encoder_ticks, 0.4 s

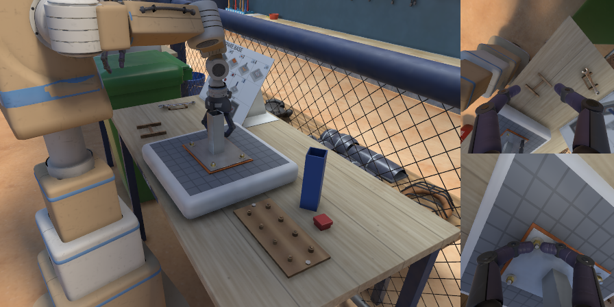R joints 87 -1 -118 58 -64 11 -140, 450 -118 79, 0 0 -100, 39 -92 0, 9, tips 0 -13 131, 0 12 131. L joints 114 53 -104 134 -84 14 23, 293 311 251, 0 -1 -100, 84 55 0, 57, tips 0 37 146, 0 -36 146. Torso joints 563. Base. Camera -156 -947 599, 54 68 -50, 78 -62 -1
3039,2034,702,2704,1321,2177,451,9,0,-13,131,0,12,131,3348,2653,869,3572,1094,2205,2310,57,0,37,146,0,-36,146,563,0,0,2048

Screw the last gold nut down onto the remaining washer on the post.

3055,2027,661,2717,1352,2204,319,0,0,-8,128,0,5,127,3348,2652,869,3571,1094,2205,2310,57,0,37,146,0,-37,146,563,0,0,2048
